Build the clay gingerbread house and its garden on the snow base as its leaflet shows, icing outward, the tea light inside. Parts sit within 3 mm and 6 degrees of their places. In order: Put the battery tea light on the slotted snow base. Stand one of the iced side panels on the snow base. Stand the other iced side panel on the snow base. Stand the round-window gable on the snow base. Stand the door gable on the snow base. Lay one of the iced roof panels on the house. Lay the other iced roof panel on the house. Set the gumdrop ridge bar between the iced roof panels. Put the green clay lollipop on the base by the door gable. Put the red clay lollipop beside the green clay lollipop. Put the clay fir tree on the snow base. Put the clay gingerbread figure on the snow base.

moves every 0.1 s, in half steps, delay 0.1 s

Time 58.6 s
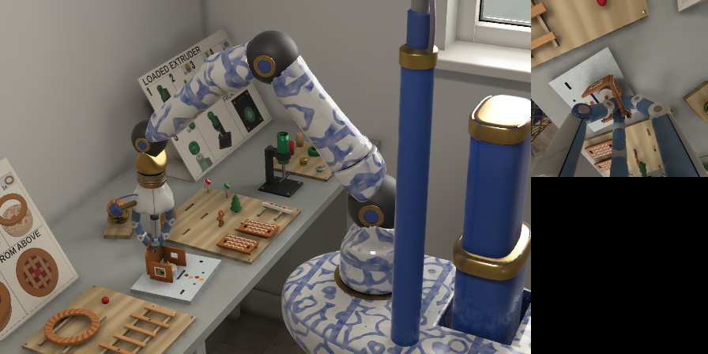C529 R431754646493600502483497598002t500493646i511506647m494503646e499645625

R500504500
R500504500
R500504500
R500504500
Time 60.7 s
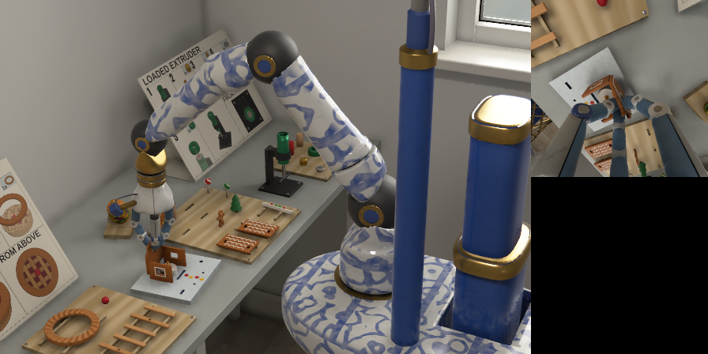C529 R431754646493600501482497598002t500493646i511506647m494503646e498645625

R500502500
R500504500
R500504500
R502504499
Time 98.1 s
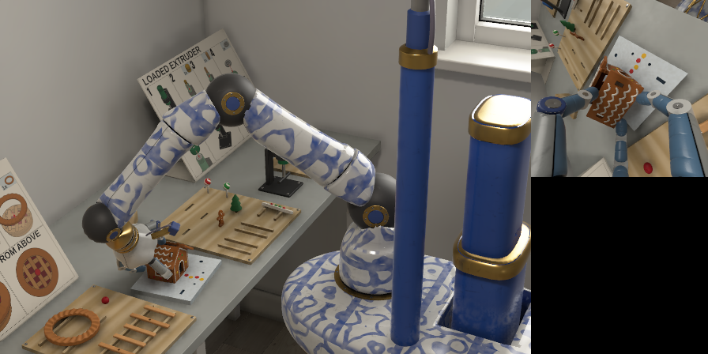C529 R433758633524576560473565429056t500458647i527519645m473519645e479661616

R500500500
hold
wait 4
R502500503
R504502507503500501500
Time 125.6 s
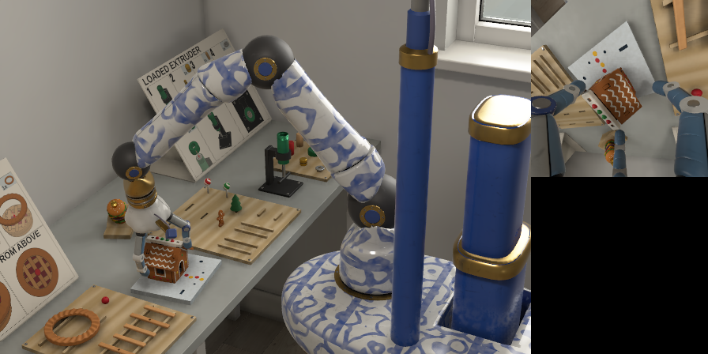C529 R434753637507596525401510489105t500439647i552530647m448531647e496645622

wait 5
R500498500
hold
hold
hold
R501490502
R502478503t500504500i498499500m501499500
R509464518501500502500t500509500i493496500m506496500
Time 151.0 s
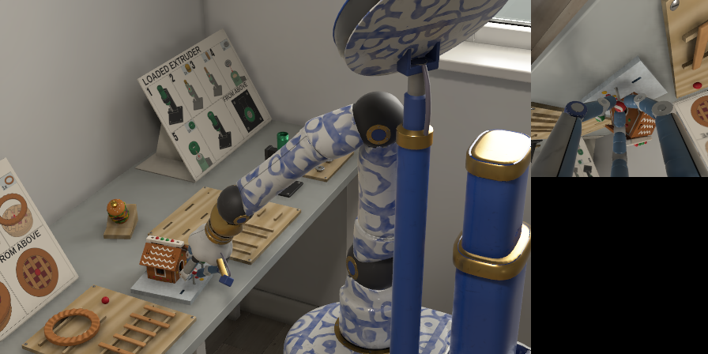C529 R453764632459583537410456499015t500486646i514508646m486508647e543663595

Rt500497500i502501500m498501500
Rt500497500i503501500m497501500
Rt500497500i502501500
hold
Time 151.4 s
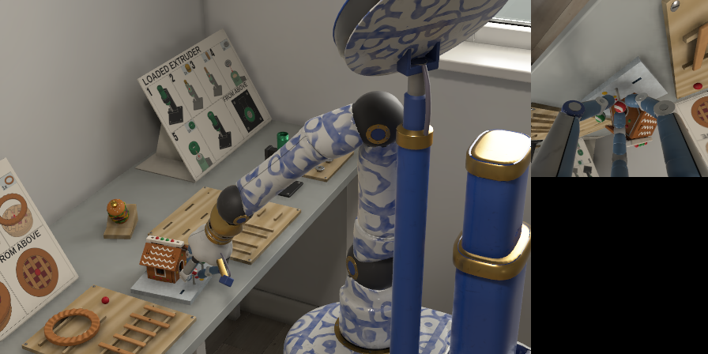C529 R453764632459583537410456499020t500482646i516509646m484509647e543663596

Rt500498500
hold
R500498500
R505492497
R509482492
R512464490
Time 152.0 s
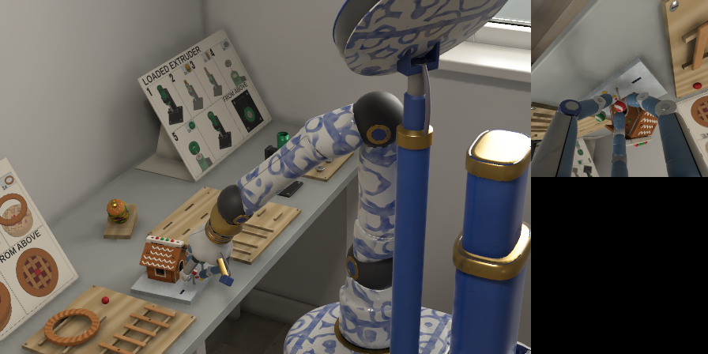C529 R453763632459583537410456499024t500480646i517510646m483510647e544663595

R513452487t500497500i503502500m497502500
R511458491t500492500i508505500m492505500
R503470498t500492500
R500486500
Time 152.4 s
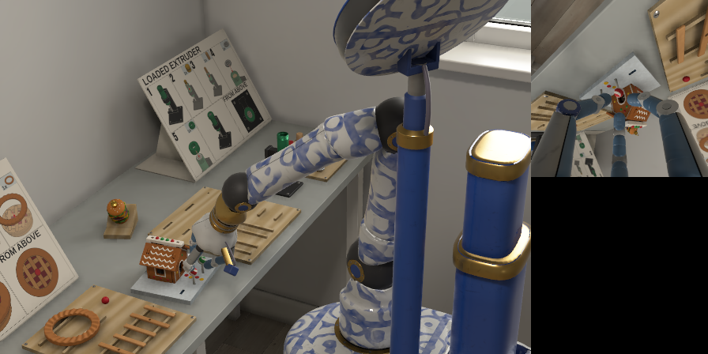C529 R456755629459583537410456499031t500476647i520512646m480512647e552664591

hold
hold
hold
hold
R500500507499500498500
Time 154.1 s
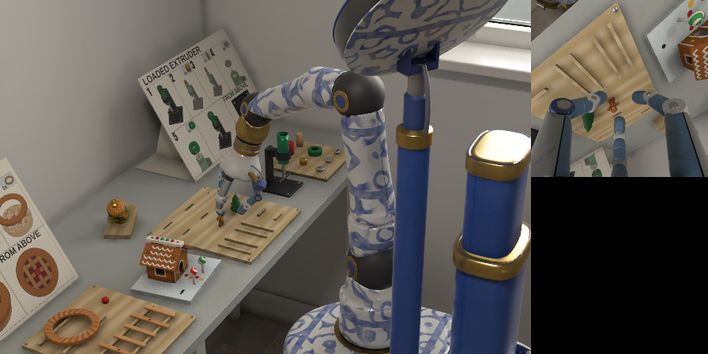C529 R471754685467594502406467501042t500471647i525515646m475515647e537663622

R557504589499490513500
R547504567502494511500
R535502544503496508500e499506524
R519502523e496504509
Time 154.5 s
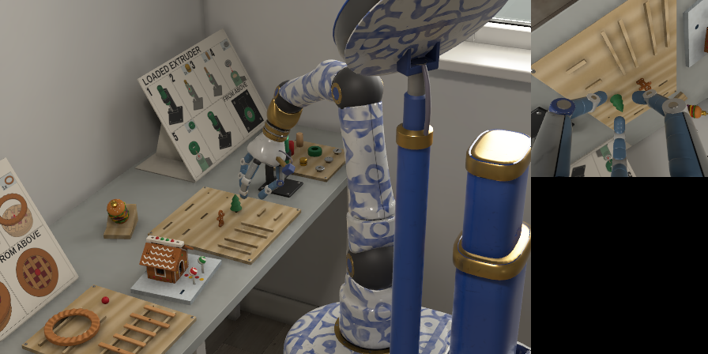C529 R481754701459591497409459496042t500471647i525515646m475515647e538666635

R505502508501500502500
hold
hold
hold
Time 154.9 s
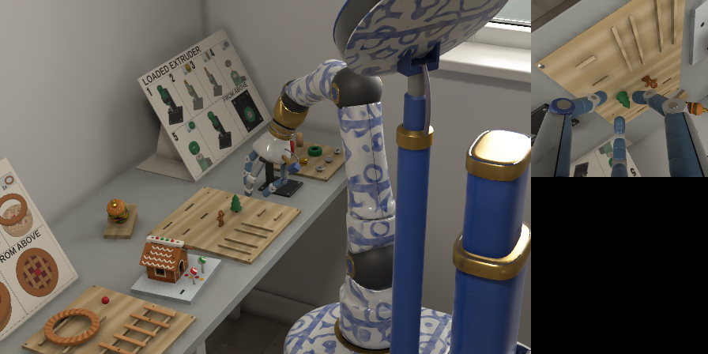C529 R484754704457590498410457495042t500471647i525515646m475515647e538666636

R492498503
R484500508
R471504514
R463508516
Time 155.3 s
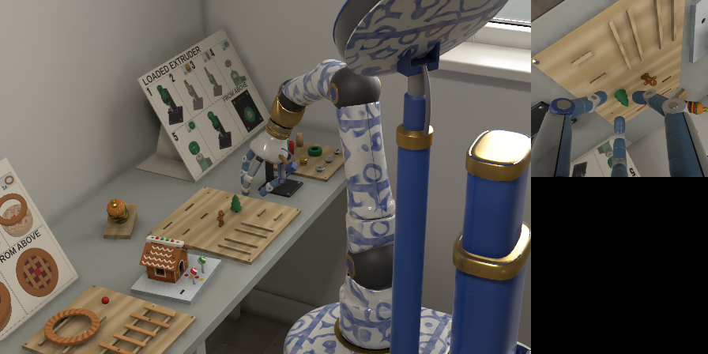C529 R481754706457590498410457495042t500471647i525515646m475515647e537667637

R468510513502498499500
R483512506
R493508500500500500500
hold
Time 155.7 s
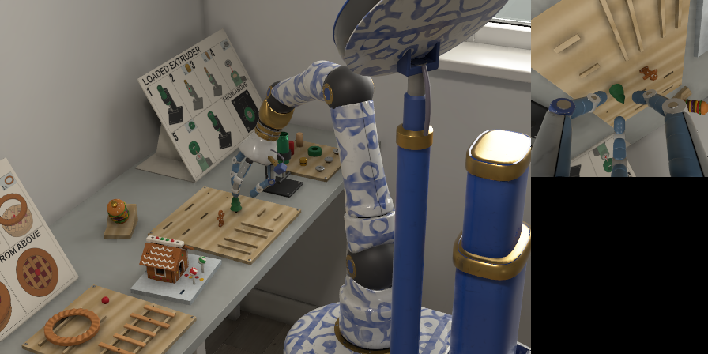C529 R476757708458591498410458495042t500471647i525515646m475515647e534669641

hold
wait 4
R498510501501500502500m501499500
R497520502t500504499i495497499m505497498
R491526501499500503500t500502500i499499500m502499500
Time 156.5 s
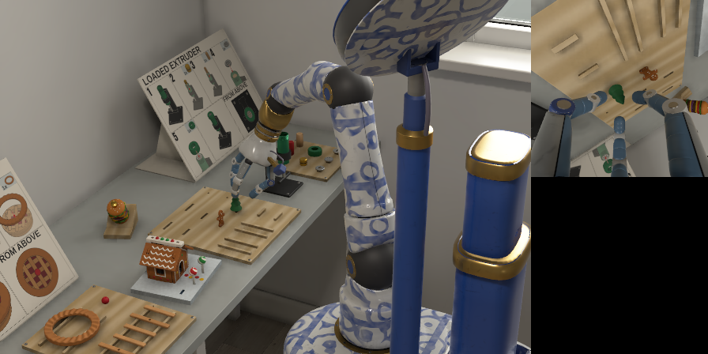C529 R476758708457590498410457495042t500471647i525515646m475515647e534669642

R488526500i499499500m502499500
R488524500t500504499i495497499m506497499
R493518500t500501500i499500500m501499500
R496510500t500504499i495497499m504497499
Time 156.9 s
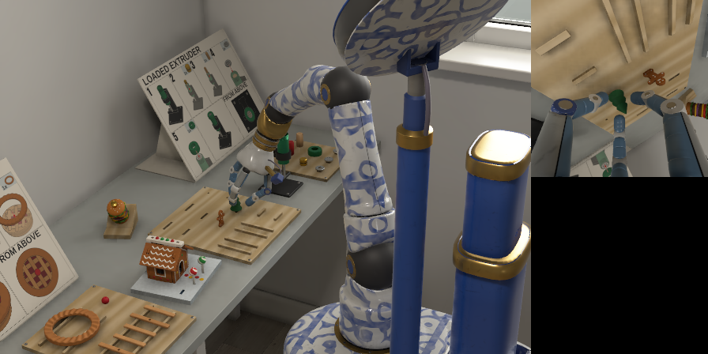C529 R473763708456590498410456495035t500474646i522513646m479512646e533670645

Rt500499501i502501501m497502501
Ri502501501m497502501
Rt500501501i500500501m501500501
Rt500507500i493496500m507496500
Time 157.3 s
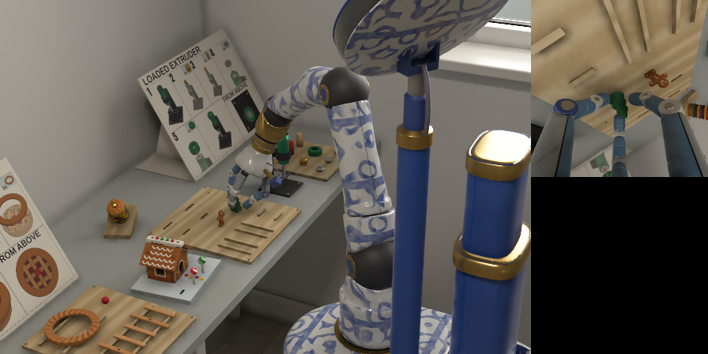C529 R473764708456590498410456495033t500475646i521512646m479512646e533671645

Rt500512500i490494500m510494500
Rt500503499i496498499m504498499
Rt500506497i492496496m508495496
Rt500509496i489494494m511494494
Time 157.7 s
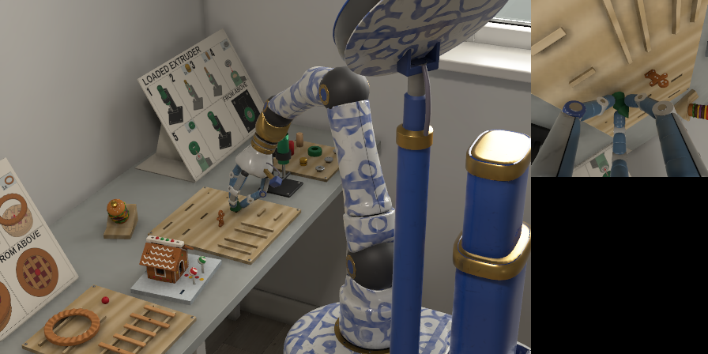C529 R473764708456590498410456495018t500483647i515509647m485509647e533671645

hold
Rt500507497
hold
Rm510494495
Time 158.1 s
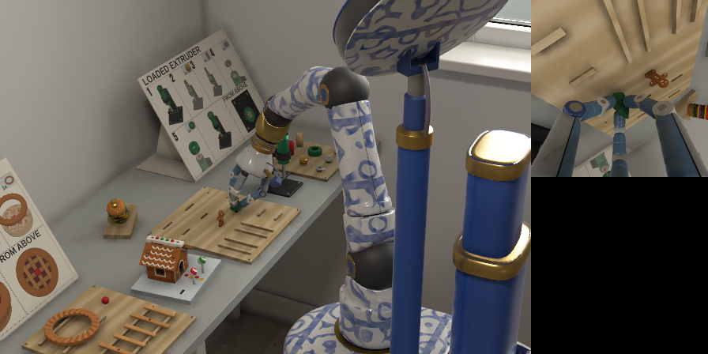C529 R473764708456590498410456495015t500485646i514508645m486508646e533671645

hold
R500498500
R499488498
R500476496
R495458484500498500500
R490446469
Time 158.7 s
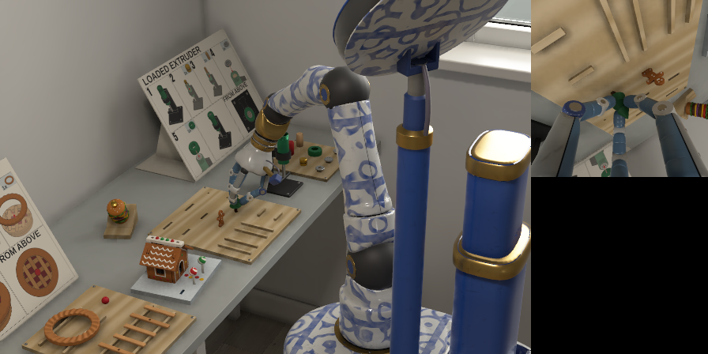C529 R473762708456590498410456495015t500485646i514508645m487508646e533670644

R480456439500496500500
R472474411500494500500
R467488400500492500500
R467496396498492501500
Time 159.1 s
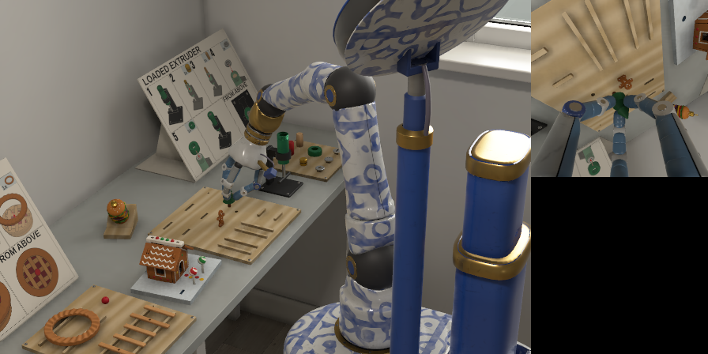C529 R469753695456590497410456492015t500485646i514508645m487508646e535666633

R468500397497492499500
R468498397499492498500
R467502400500492500500
R470508405498492501500
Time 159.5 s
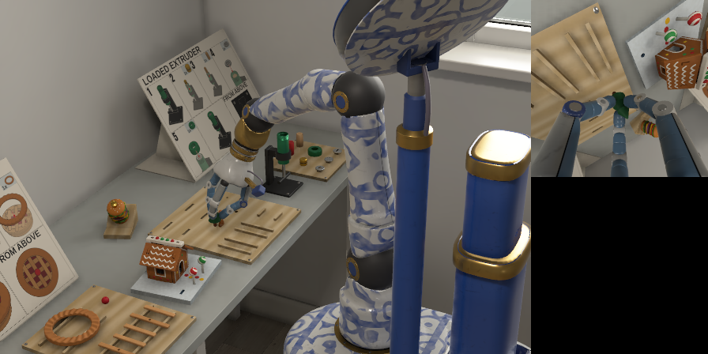C529 R463753675457590495411457488015t500485646i514508645m487508646e538663621

R476520425497494499500
R483530447497496499500
R490530473
R498524489500498500500
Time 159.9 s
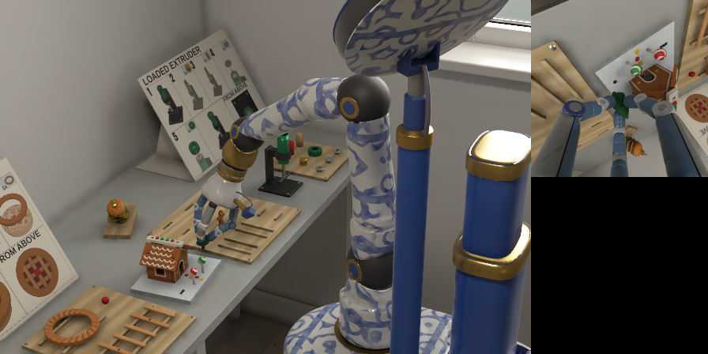C529 R457756657457590493411457484015t500485646i514508645m487508646e539662616

R501514497
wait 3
R500500500
hold
hold
Rt500507497i490496496m510496495
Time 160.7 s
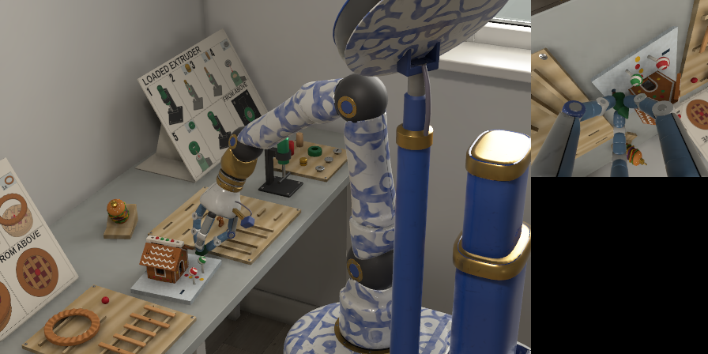C529 R456761654458590492411457483015t500485646i514508645m487508646e538663617

hold
hold
R497504499501500502500
R497508499
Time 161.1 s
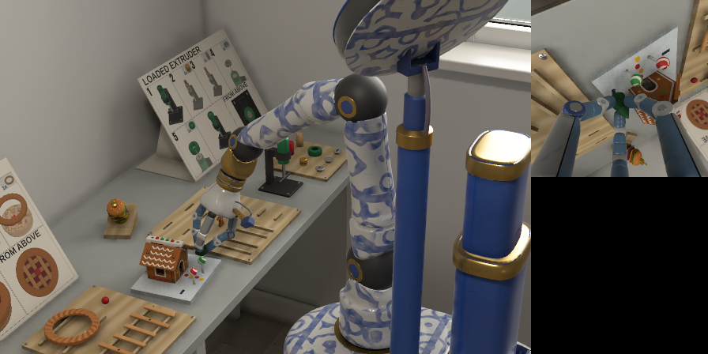C529 R456761654458590492411457483015t500485646i514508646m487508646e538663617

R497508499499500503500
R497504499
R500504500
hold
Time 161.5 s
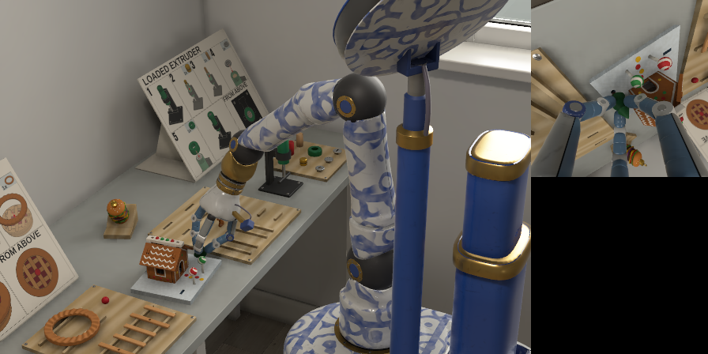C529 R456762654456590492412455483015t500485646i514508646m487508646e537663617

R500504500
R500504500
R500504500
R500504500
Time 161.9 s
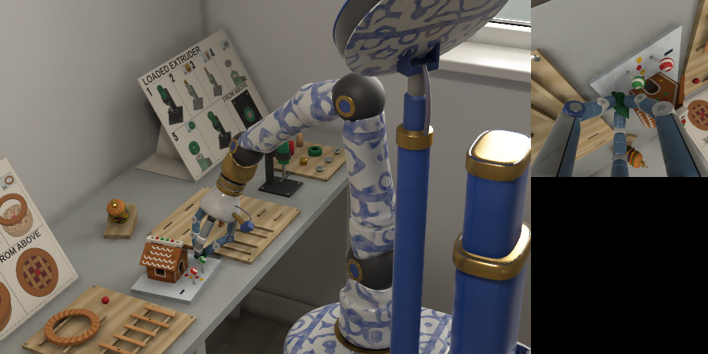C529 R456763654456590492412455483015t500485646i514508646m487508646e537663618

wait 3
R500500500
hold
hold
R500502500
R501506502497500502500t500505498i492496496m507496497
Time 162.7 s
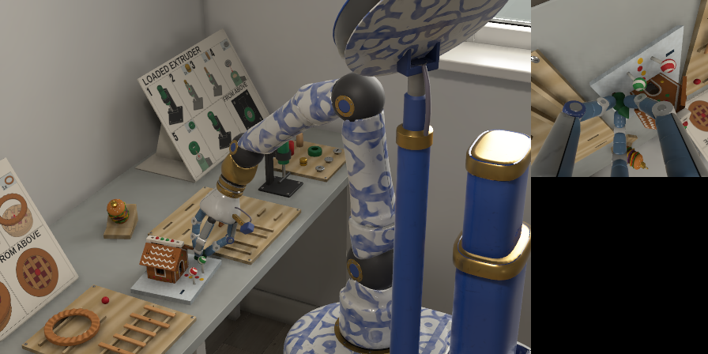C529 R456764654456590492412455483015t500485646i514508646m487508646e537663618

Rt500502499i497499499m503499499
R501502502t500499500i501500500m499500500
R502502499t500499500i501501500m499501500
Rt500498500i502501500m499501500
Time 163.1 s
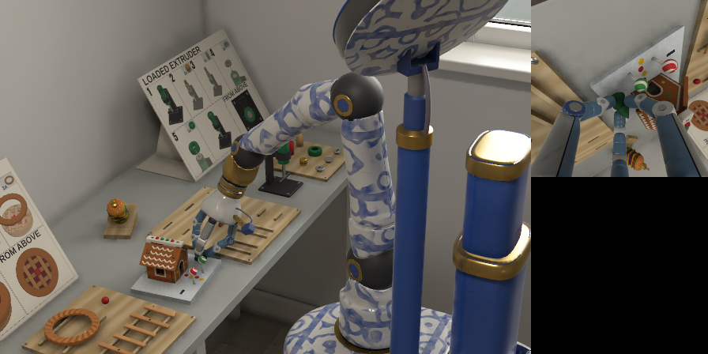C529 R456765654455589491413454484017t500484646i514509646m486509646e536663619

R500500500t500497500i502501500m498501500
Rt500494500i505503500m495503500
Rt500493500i506503500m493503500
Rm495502500
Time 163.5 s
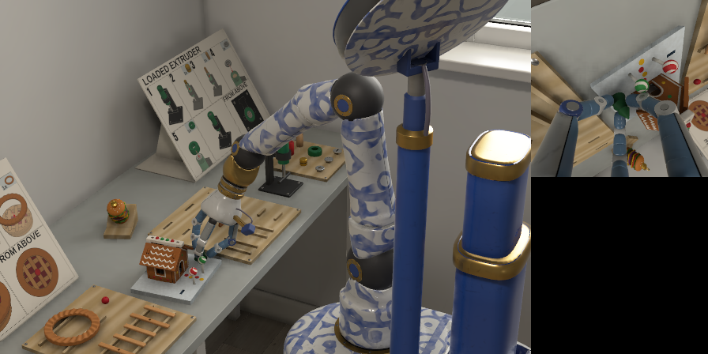C529 R456765654455589491412454484023t500481646i517510646m483510646e536663619

hold
Rt500498500
R500498500t500499500
R506490501t500499501
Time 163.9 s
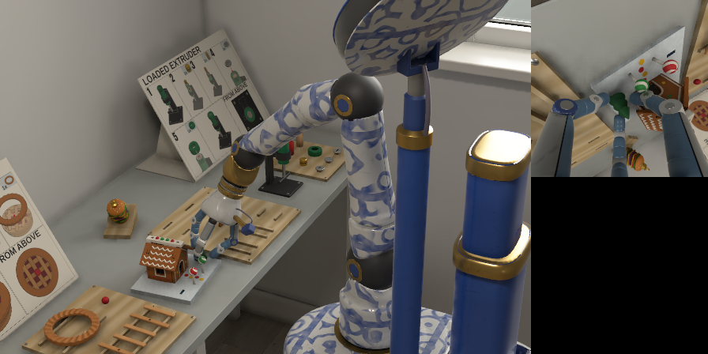C529 R456765654455589491412454484034t500475646i522513646m478512646e536663619

R509480504
R516466511502496499500
R521460518507490496500t500502500i498499500m502499500
R516470528512484490500t500503499i497498499m503498499
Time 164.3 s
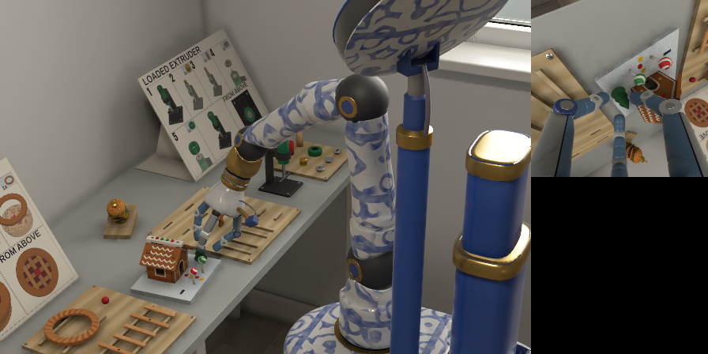C529 R458759656456589491413455481034t500474647i522513646m478512646e539663616

R508486538516478485500t500502500i499499500m501499500
R502494541518476484500t500503499i498499499m502499499
R501494539518474484500t500505498i494497498m506497498
R501496539517474482500t500501500i499500500m501500500
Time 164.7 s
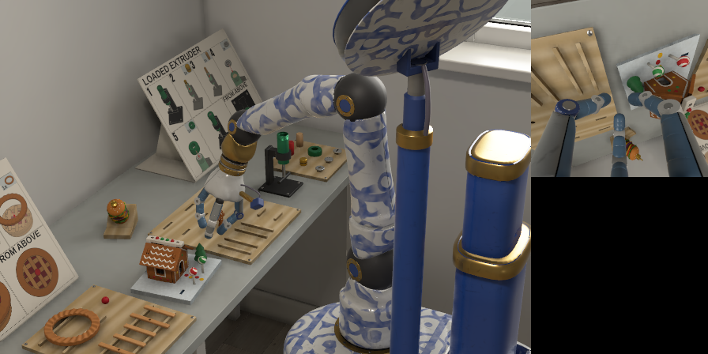C529 R460756664466594496413467462028t500478646i520511646m481511646e538663618

R501496542517474482500t500502499i496498499m504498499
R502494541516474480500t500497502i503502502m497502502
R501496539516472480500
R501496539514472481500
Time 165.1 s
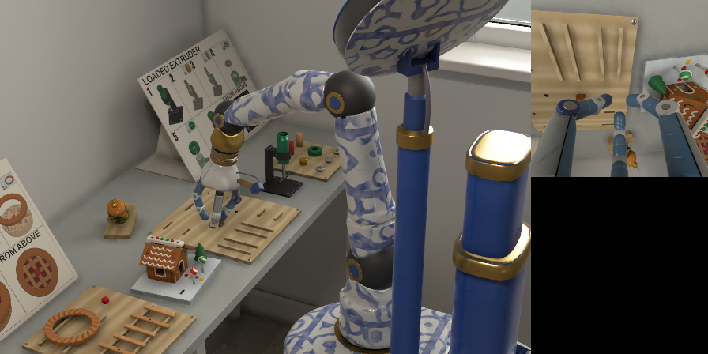C529 R461755673480598502420485443025t500478646i518511646m483510646e533664624

R501496539513474480500t500499500
R502496541513474480500
R501496539510472479500m499500500
R501494539510472479500
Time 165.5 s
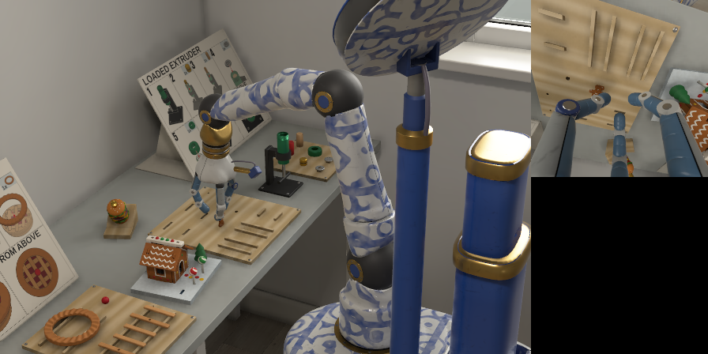C529 R462754682493599508432502426030t500477647i520512647m481511647e528666630

R500496538510474479500
R501498535507476481500
R502502529506480484500
R501510521505488490500
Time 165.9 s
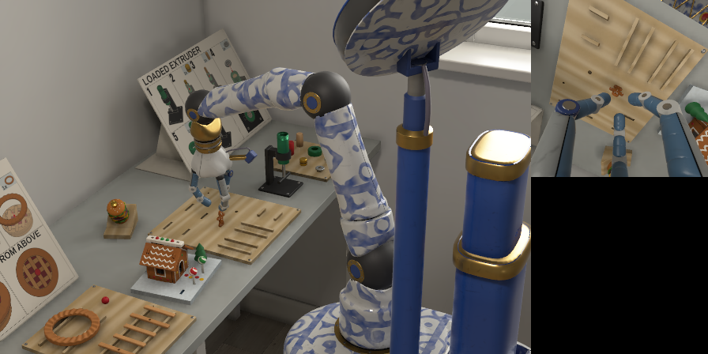C529 R463754690506599514449515415030t500477647i520512647m480511647e523669635

R501516509501494494500
R500512504
R501504502
hold
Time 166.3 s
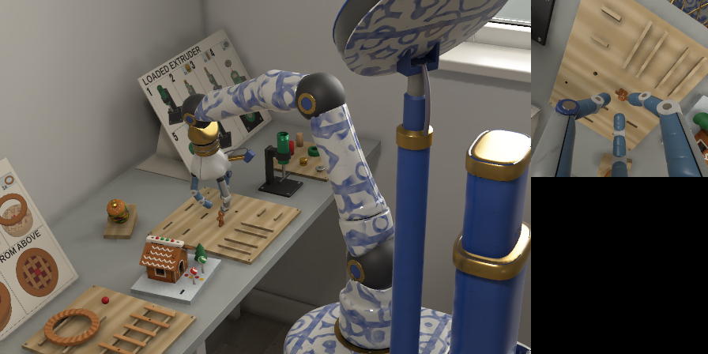C529 R463756692509598515453517413030t500477647i520512647m480511647e521671638

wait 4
R503506501501500502500t500505500i496497500m504498500
R504512502499500503500t500504499i495497498m505497498
R504518502499500503500t500502500i498499500m502499500
R502522503t500501500i499499500m501499500
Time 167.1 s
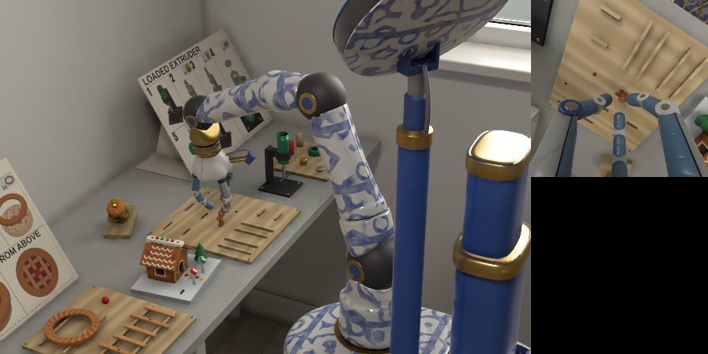C529 R463757692508598515453517414026t500479647i518511647m482510647e521670638

R501518502t500504499i495497498m505497498
R501514502t500501500i499499500m501500500
R501508502t500503499i496497498m504498498
Rt500499501i502501501m498501501
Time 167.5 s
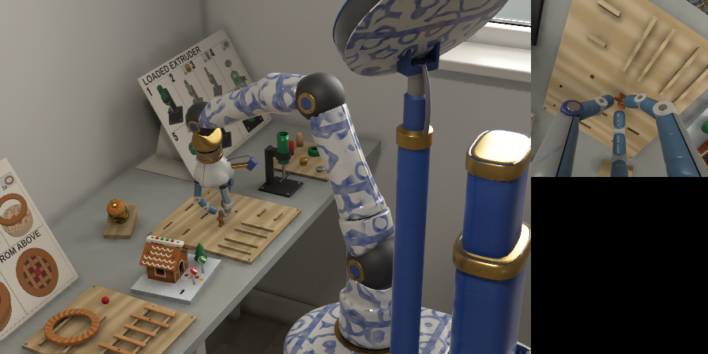C529 R464761692507599515452517414017t500483646i514508645m486508645e521671639

R500500500m499501501
Rt500501501i500500502m500500502
Rt500505500i497499501m503498501
Ri496498500m504498500
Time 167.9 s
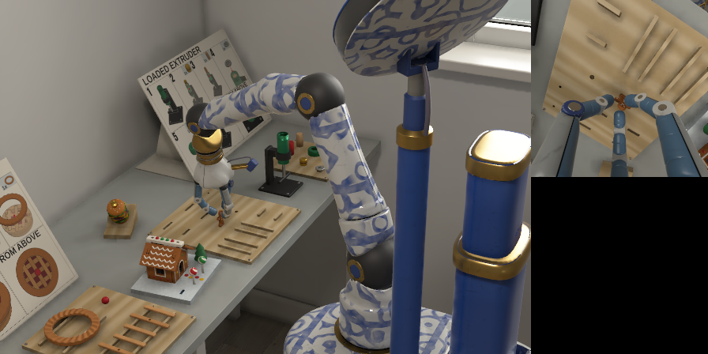C529 R464762693507599515453517414018t500483647i515508647m485509647e520671639

Rt500505500i495497500m505497500
Rt500505500i495497500m505497500
Rt500505500i495497500m505497500
Rt500505500i495497500m505497500
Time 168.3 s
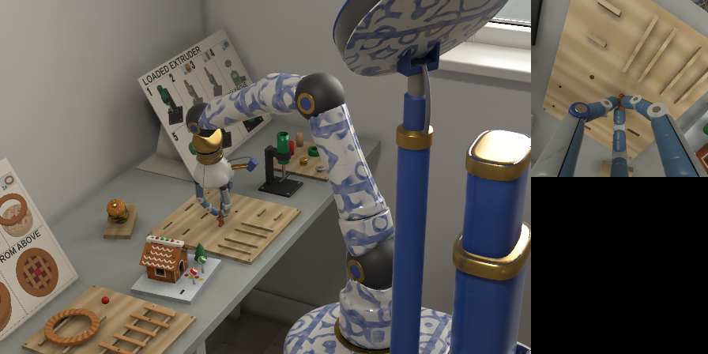C529 R464762693507599515453517414006t500490647i510505647m490505647e521671639

Rt500502499i496498498m504498498
Rt500505497i492496495m508496495
Rt500508495i488494492m512494492
Ri488494492m512494492
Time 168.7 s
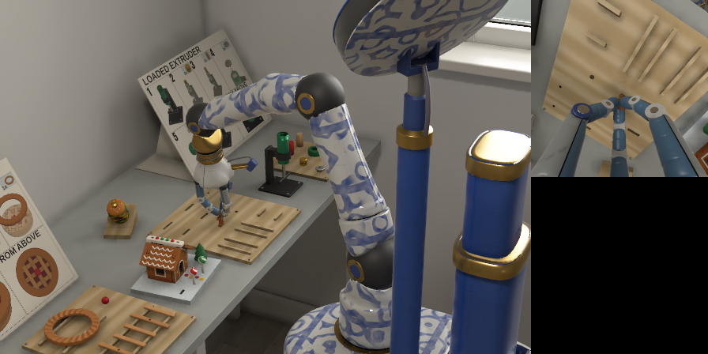C529 R464762693507599515453517414002t500492647i508504647m492504647e521671639

hold
hold
R500488500
R499472498
R497450492
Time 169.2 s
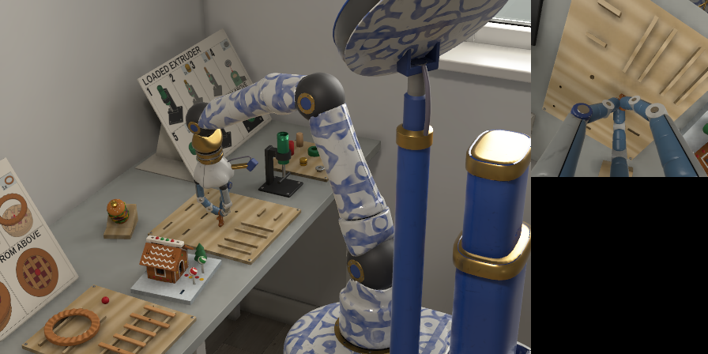C529 R464761693507599515453517414001t500492646i508504647m492504646e521671639

R495430482
R490422459500498500500t500504498i488496494m512496494
R484428437500496500500
R478454414500494500500m512497494
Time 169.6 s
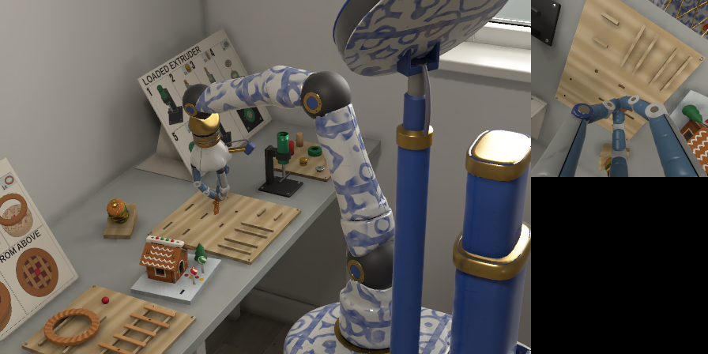C529 R462748688507599515453517413000t500494645i508503646m492503646e524668634

R473480398499494498500i487497493
R472494392499496498500
R472498392497494499500m513497493
R472500392498494501500
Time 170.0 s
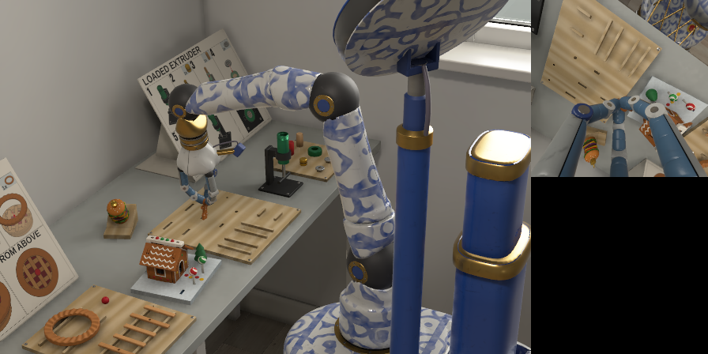C529 R458742670507598516457517412000t500494645i508503646m492503646e526666625

R472502392500494500500t500503498
R472502392499494498500i487497493
R474506396497494499500
R476528406
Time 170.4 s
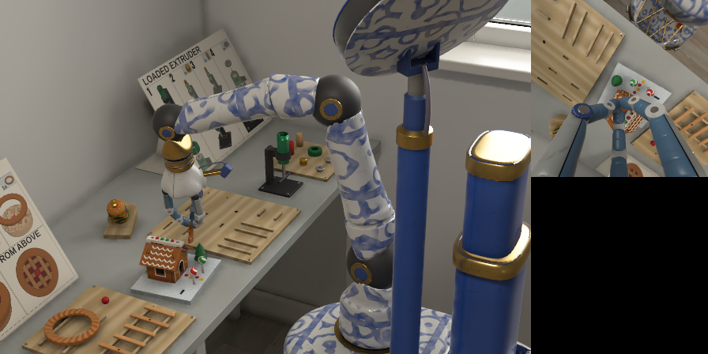C529 R451742644506598517461518410000t500494645i508503646m492503646e526665620

R480550420500496500500
R486560448500496500500
R493556471t500502499
R498544489i487498493m513498493
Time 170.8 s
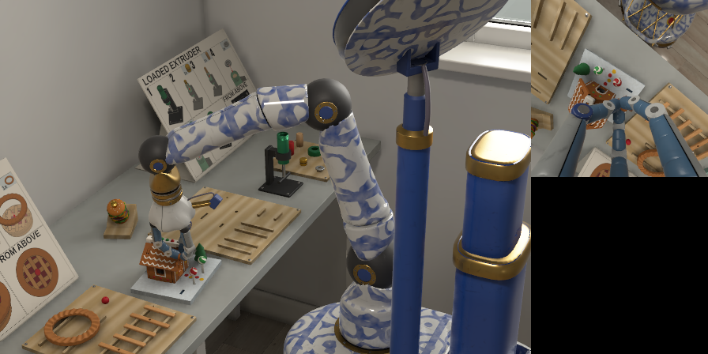C529 R447751627506598517464518409000t500494645i508503646m492503646e521666619

R498530497
R499516498
hold
Ri486498493
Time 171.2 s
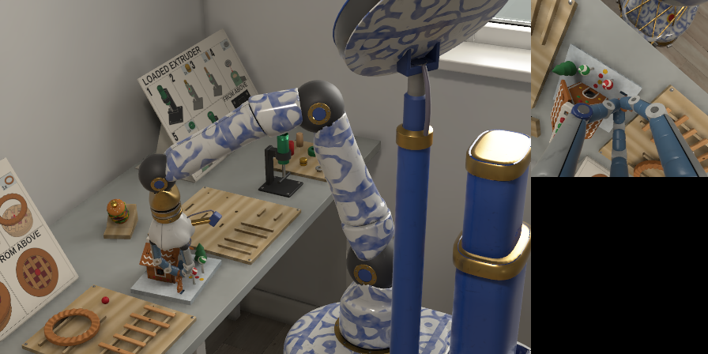C529 R447758625506598516464518408000t500494645i508504646m492504646e518667620

hold
hold
hold
Rt500501500
Rm514498493
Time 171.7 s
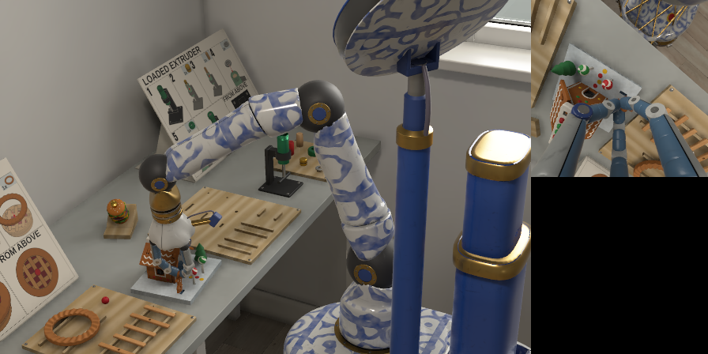C529 R447758625506599516464517408000t500494645i508504646m492504646e519667620

hold
hold
R501502502505498497500
R499502503513498494500
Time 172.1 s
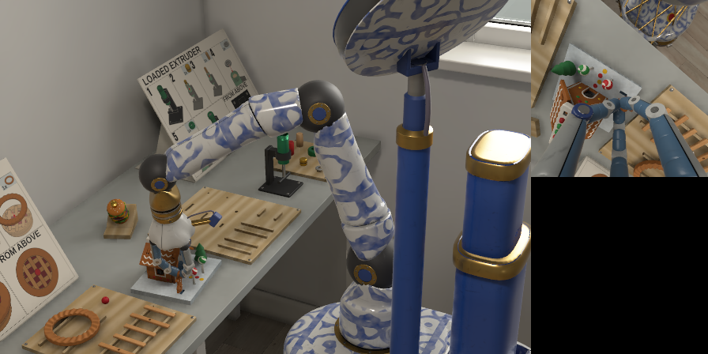C529 R447758625506598517464518408000t500494645i508504646m492504646e519667620

R499502503515500493500
R499502503513500494500e483506506
R499504503511500495500
R499502503510500496500
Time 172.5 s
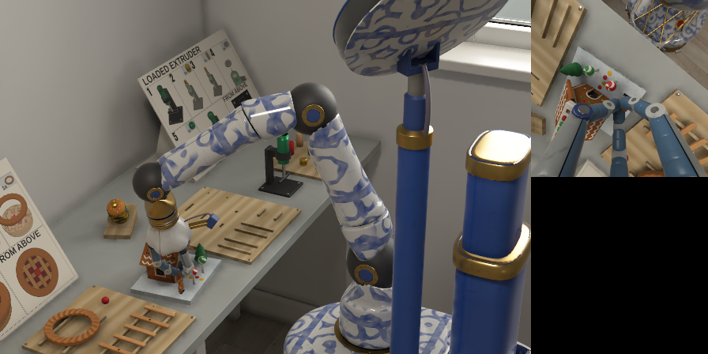C529 R447759626510596525465527410000t500494645i508504646m492504646e515668620

R500502500508500497500
hold
R500500500502500499500
hold
